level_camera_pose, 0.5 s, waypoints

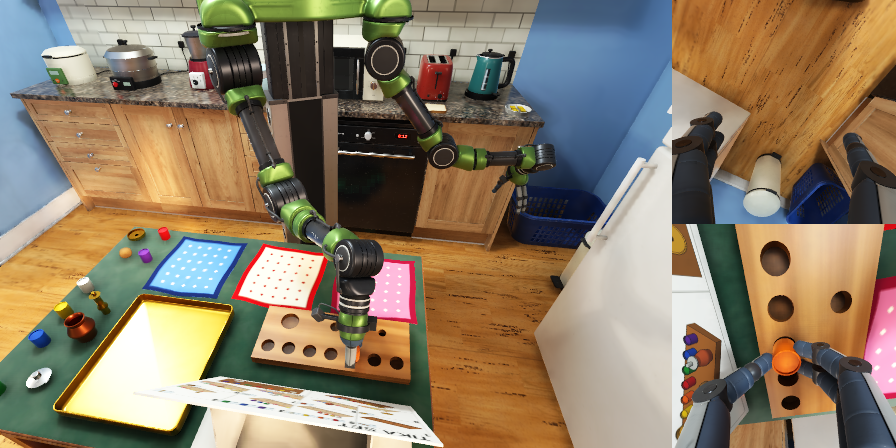R 35 673 387, 2 100 5, 15 -5 99, 20, tips 0 -19 144, 12 19 146, -12 19 147. L 691 762 1091, 0 100 0, -32 0 95, 126, tips 0 75 145, 12 -74 147, -12 -74 147. Base. Camera 1534, 0 63 78, 100 0 0
R509668347502600505515495599020t500500500i500500500m500500500 L673690523500600500468500595126t500500500i500500500m500500500 B500500500

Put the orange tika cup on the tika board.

R509670347502600505515495599005t500516494i500486495m500484494
